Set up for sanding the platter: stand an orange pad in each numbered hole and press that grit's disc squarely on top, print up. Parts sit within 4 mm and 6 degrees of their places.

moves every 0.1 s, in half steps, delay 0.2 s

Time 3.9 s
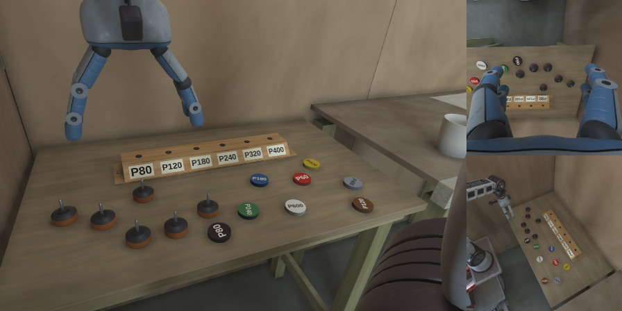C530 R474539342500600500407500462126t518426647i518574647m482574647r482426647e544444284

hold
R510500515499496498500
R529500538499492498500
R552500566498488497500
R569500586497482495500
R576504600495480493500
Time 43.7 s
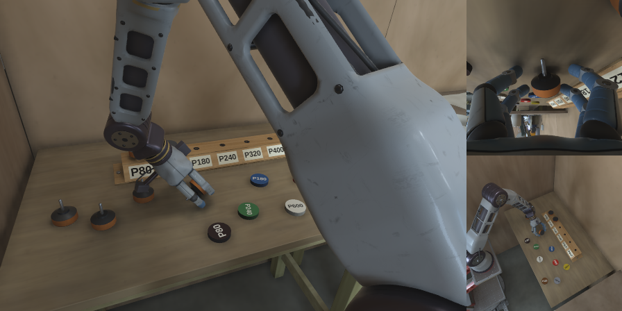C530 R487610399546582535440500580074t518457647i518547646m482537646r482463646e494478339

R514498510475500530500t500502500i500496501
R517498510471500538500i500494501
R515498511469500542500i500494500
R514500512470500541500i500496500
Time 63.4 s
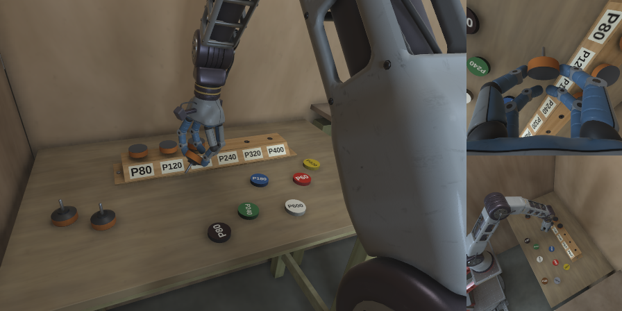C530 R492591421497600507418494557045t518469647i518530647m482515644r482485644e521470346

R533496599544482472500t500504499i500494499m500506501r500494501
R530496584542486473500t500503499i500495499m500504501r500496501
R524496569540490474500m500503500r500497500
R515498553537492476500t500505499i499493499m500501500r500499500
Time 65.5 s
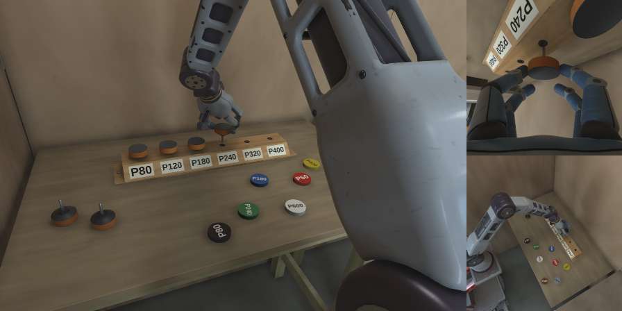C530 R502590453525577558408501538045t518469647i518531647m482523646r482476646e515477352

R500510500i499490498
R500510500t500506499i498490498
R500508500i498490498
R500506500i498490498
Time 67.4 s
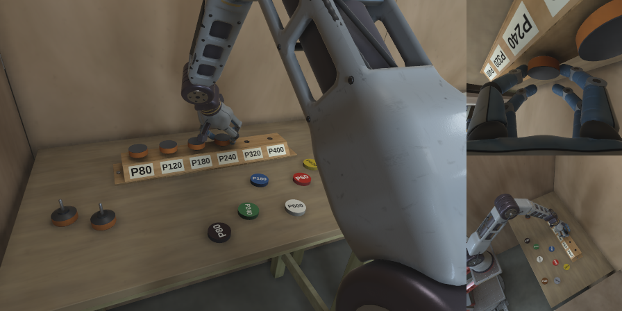C530 R503598453525577558408501538046t519469647i518530647m482522646r482478646e514481355

Ri498492499m500499500r500501500
Rt500506499i498490498m500497499r500503499
Rt500507499i499488498m500495499r500505499
Rt500506499i499492498m500497499r500503499
R500502500t500502499i500497499m500501500r500499500
Rt500499500i500501500m500503501r500497501
Ri500501500m500504501r500496501
Rt500499500i500501500m500504500r500496500
Rt500499500i500501500m500503500r500497500
Rt500497500i500503500m500504500r500496500
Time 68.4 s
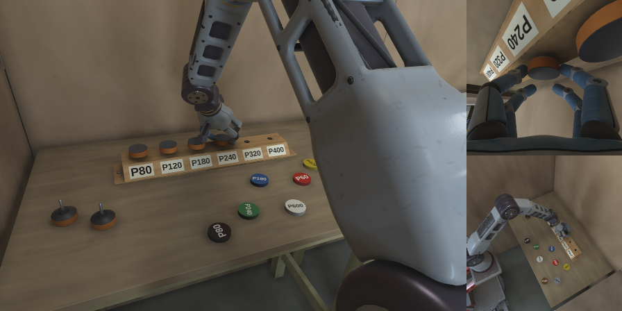C530 R503598453525577558408501538049t519467647i518532647m482524646r482476646e514481355

R500498500t500494500i500506500m500509501r500491501
R500492500t500491500i500509500m500514501r500486501
R500478497t500489500i500511500m500516501r500484501
R497464492499494496500t499489500i500511500m500515500r500485500
R482448468496470481500t499491500i500509500m500512500r500489500
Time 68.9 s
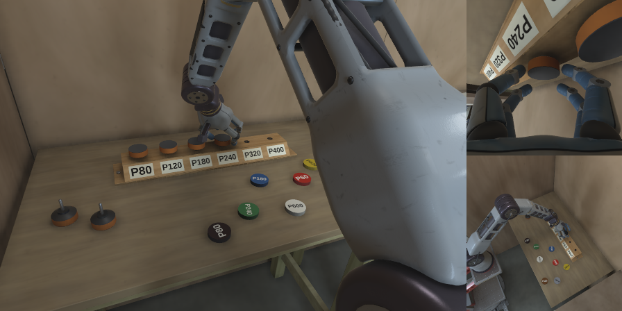C530 R503597453525577558408501538063t519460647i518539647m482535647r482465647e514480354

R468440442493444463500t500496500i500505500m500507500
R458446424492428451500
R456464421493424446500t500501500r500498500
R454478422495422442500
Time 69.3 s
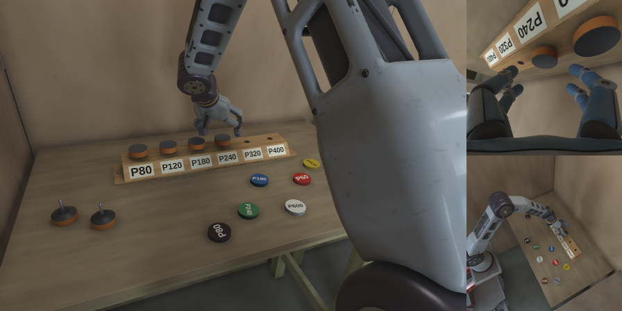C530 R498587445522575562402518513082t518450647i518548647m482548647r482452647e514471344

R453486423497424441500
R451496424498426438500
R450500425499426437500
R446502428502428434500
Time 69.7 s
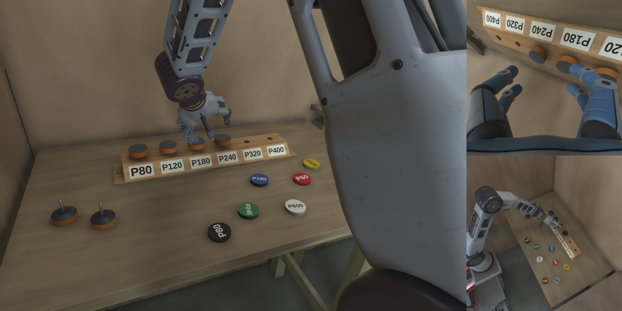C530 R489582429515569570425555463082t518451647i518549647m482548647r482451647e511464333

R445504429504430433500
R442508428505432430500
R440508430506434429500
R437510429509436430500
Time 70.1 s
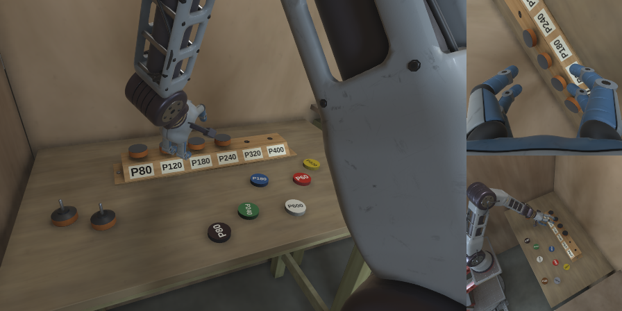C530 R477583414508562578484578439082t518451647i518549647m482549647r482451647e506463326

R435512429511436429500
R433514427512440427500
R432518425514442426500
R431522424516444425500
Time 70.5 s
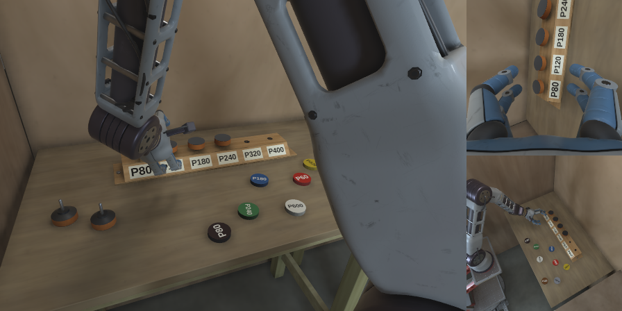C530 R464584400500555584550573452082t518451647i518549647m482549647r482451647e496465320

R431526427517446424500
R432532428517452427500
R437536432517458434500
R448538444515466448500
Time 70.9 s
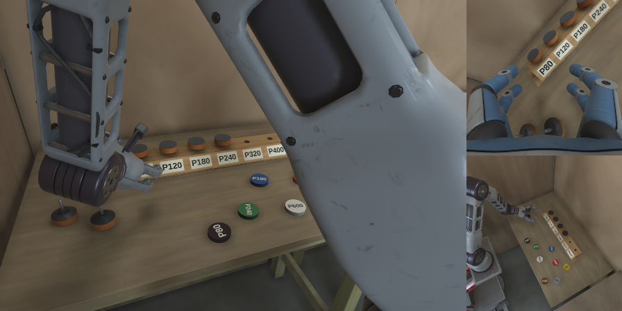C530 R450589385493547588592537487082t518451647i518549647m482549647r482451647e483472312

R464534459511474460500
R478524476507484475500
R489512488504492488500
hold
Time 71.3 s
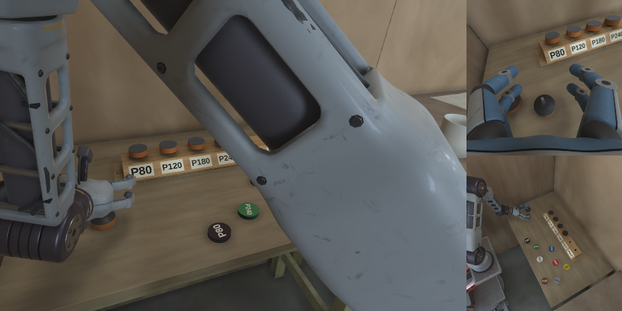C530 R440596374489541590599503511082t518451647i518549647m482549647r482451647e473479308

hold
hold
R501526494t500504500i500497500m500497500r500503500
R502550489t500507500i500494500m500494500r500506500
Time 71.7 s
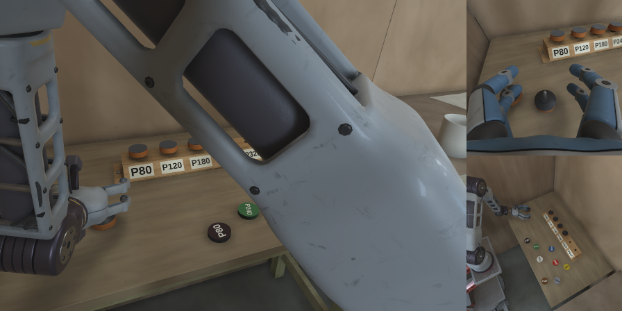C530 R439597373488541591599500513082t518451647i518549647m482549647r482451647e472480307

R500562490t500510500i500491500m500490500r500510500
R502554496t500509500i500489500m500489500r500511500
R500540500t500509500i500488500m500488500r500512500
R500522500t500509500i500488500m500488500r500512500
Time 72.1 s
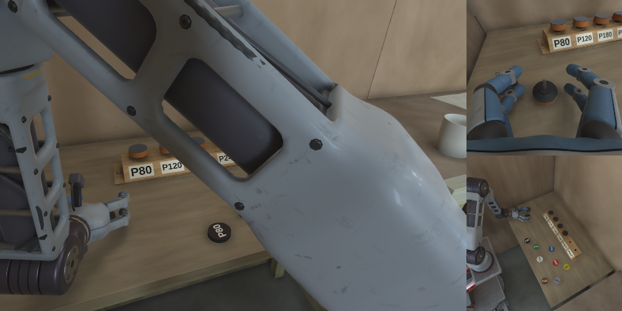C530 R440607372488541591599500513064t518461647i518540647m482540647r482460647e465488308

Rt500505500i500495500m500495500r500505500
Rt500505500i500495500m500495500r500505500
Rt500502499i500496499m500495499r500504499
Rt500505499i500491498m500490498r500509498
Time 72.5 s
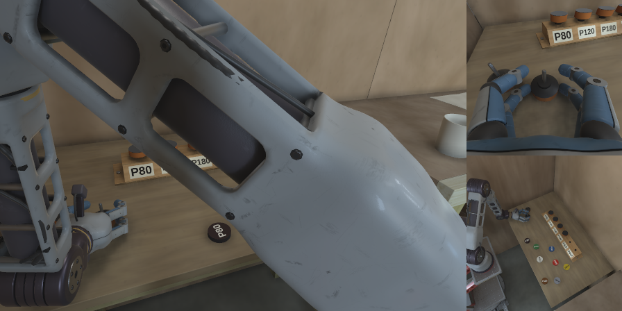C530 R440610372488541591599500513046t518469647i518531647m482533647r482469647e463491309

Rt500508498i500487496m500485496r500514496
R500498500i500489497m500484496r500515496
R500482500500502503500i500494499m500485497r500513497
R505460504497506510500t500495502i500509503m500496500r500502501
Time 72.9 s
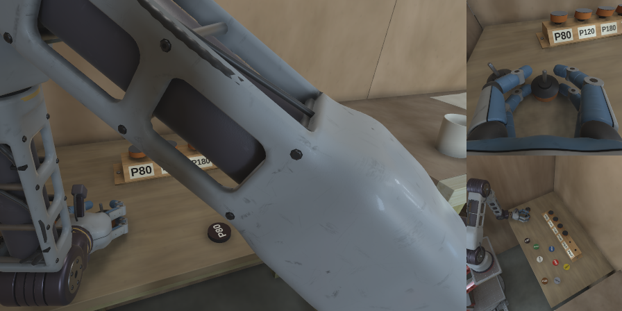C530 R440610372488541591599500513026t518477645i518519644m482531646r482471646e464490309

R524442513488522535500i500511503
R543440523481540563500m500495500r500503500
R555452529477554578500m500494499
R557472528477560582500r500505499
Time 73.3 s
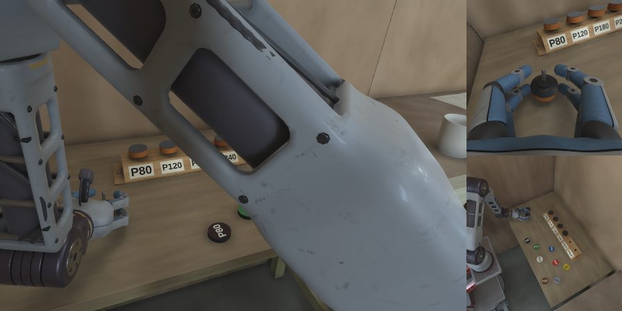C530 R444600374492545589597523498038t518472647i518527646m482531647r482469647e472480309

R556488527480564583500m500493499r500506499
R553496523484568580500
R552502522484570578500m500492499r500507498
R549504521487572575500r500508498
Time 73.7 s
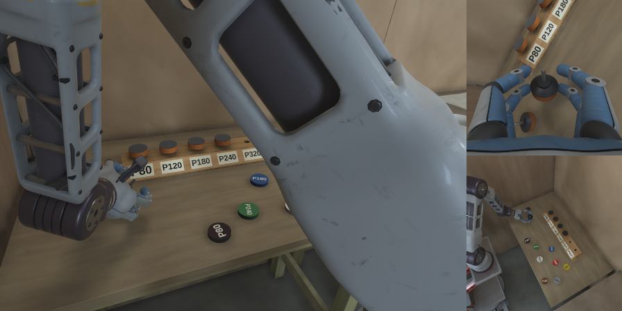C530 R456597379501555583559567455040t518472647i518528646m482531647r482469647e483472313

R547508521490576576500m500492499
R543508519493578573500m500491498r500509498
R542510517495580572500
R538508519497582568500m500490498r500509498
